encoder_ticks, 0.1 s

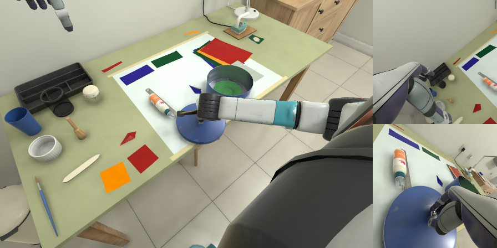R joints 2 53 -31 105 8 -69 84, 417 -380 33, 0 0 -100, 76 -65 0, 13, tips 15 34 121, 21 61 122, 3 62 122, -12 58 120, -28 59 107. L joints 96 8 -75 89 57 -98 74, 548 -96 470, 0 0 -100, -100 0 0, 93, tips 15 10 122, 21 -103 119, 4 -105 123, -13 -106 119, -28 -102 98. Torso joints 479. Camera 93 -46 638, 45 -37 -81, -63 -78 0
2076,2656,1692,3245,2134,1266,3007,13,15,34,121,21,61,122,3,62,122,-12,58,120,-28,59,107,3143,2140,1198,3060,2702,932,2891,93,15,10,122,21,-103,119,4,-105,123,-13,-106,119,-28,-102,98,479

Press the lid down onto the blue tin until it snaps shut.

2076,2657,1692,3246,2134,1265,3007,0,16,45,117,21,54,121,4,58,121,-12,57,120,-28,58,107,3143,2140,1198,3060,2702,932,2891,93,15,10,122,21,-103,119,4,-105,123,-13,-106,119,-28,-102,98,479
